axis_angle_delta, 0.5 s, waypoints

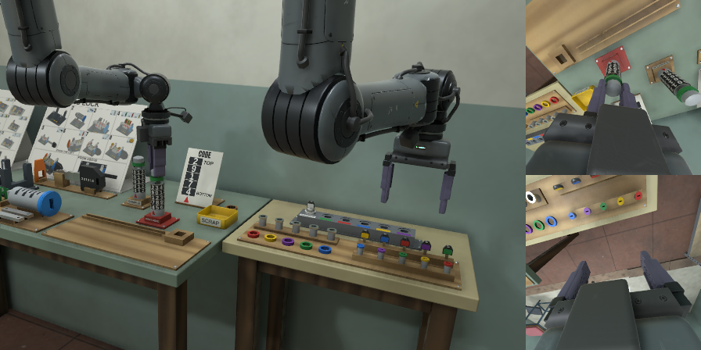R 394 -345 994, 0 0 -100, 0 -100 0, 94. L 419 286 946, 1 0 -100, 54 84 1, 28. Base. Camera -416 -399 1244, 87 40 -27, 43 -90 5

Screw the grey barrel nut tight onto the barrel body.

right position: 0.0 0.0 0.0
left position: 0.0 0.0 0.0; rotation: 0.00 0.01 -1.00 11.0; gripper: 3.8
base: 0.0 0.0 0.0
